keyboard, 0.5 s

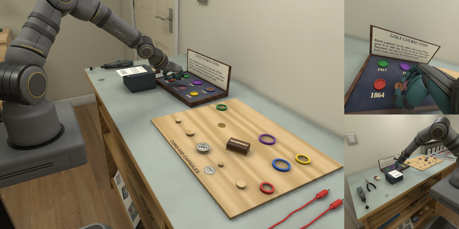R 5 416 1013, -2 91 42, 100 1 2, 9, tips 14 23 91, 15 53 92, 5 37 57. Base. Camera 456, 0 50 87, 100 0 0

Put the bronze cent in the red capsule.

> a3 f3 w14 q1 x4
